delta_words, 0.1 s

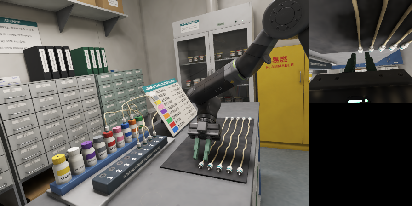R 118 316 579, -36 67 -65, 87 0 -49, 23. Base. Camera 356, -2 19 98, 99 13 0

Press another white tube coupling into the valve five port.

R down 12 near 1 tipaway 0 B500500500
